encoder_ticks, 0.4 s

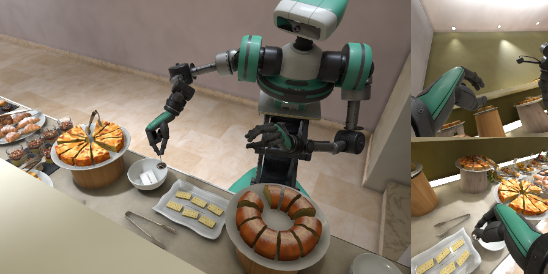R joints 17 72 3 116 41 -80 103, 542 -440 199, 48 24 -85, 36 -93 -6, 0, tips 15 43 124, 17 51 125, 7 45 63, -10 43 56, -22 42 51. L joints 32 9 -41 104 -6 5 41, 526 -145 281, 54 -83 -14, -21 2 -98, 21, tips 15 -29 125, 24 -64 126, 7 -65 125, -10 -40 66, -21 -39 59. Torso joints 203. Camera 1218 -126 809, -78 -18 -60, -23 97 0
2245,2866,2081,3365,2520,1133,3218,0,15,43,124,17,51,125,7,45,63,-10,43,56,-22,42,51,2414,2150,1577,3233,1975,2111,2518,21,15,-29,125,24,-64,126,7,-65,125,-10,-40,66,-21,-39,59,203

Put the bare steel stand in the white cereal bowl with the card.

2142,2860,2109,3354,2389,1095,3368,0,17,54,119,19,40,120,7,45,63,-10,43,56,-22,42,51,2413,2149,1577,3233,1974,2110,2518,21,15,-28,125,23,-65,126,7,-64,125,-10,-40,66,-22,-39,60,203
